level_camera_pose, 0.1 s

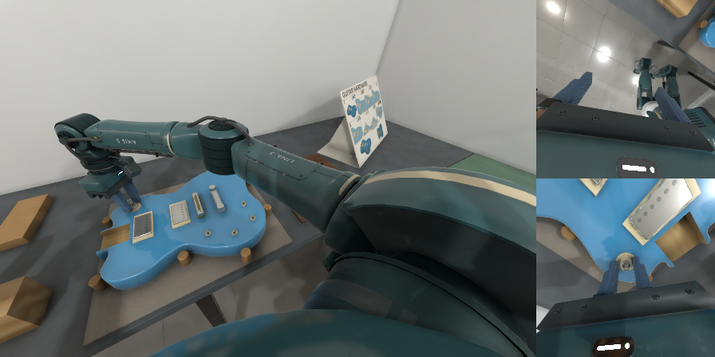R -375 369 345, -1 100 -1, -8 -1 -100, 26. L -440 86 -158, 0 100 0, 73 0 69, 110. Base. Head -43 39. Camera 425, 0 63 78, 100 0 0
R406592336499600499492499400026 L390521211500600500573500569110 B500500500 E500500

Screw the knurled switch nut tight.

R406592336499600499542499409026
